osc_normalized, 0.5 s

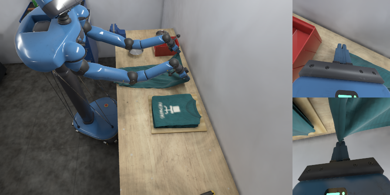R 856 -181 1012, 65 -2 -76, 3 100 -1, 3. L 871 152 1014, 66 12 -75, 24 -97 5, 2. Base. Camera 359 -1017 1991, 11 57 -81, 99 -15 3

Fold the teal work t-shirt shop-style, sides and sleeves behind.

[0.044, -0.007, -0.342, 0.006, -0.023, -0.007, 1.00, 0.044, 0.007, -0.240, 0.065, -0.032, 0.109, 1.00, 0.000, 0.000, 0.000]
